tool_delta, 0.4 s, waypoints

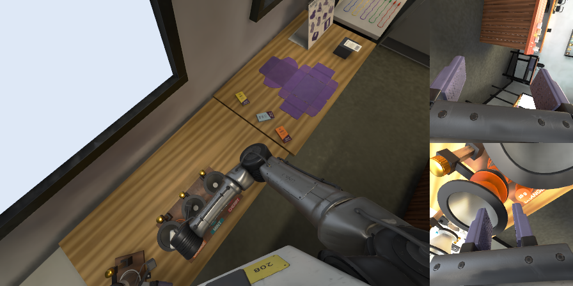R -125 732 -99, -25 97 -4, 96 25 11, 32. L -145 679 -283, 87 45 -20, 38 -87 -32, 94. Base. Head -20 69. Camera 963, 0 93 36, 100 0 0

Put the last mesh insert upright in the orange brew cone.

R508530444500500500540 L500500500 B500500500 E501500
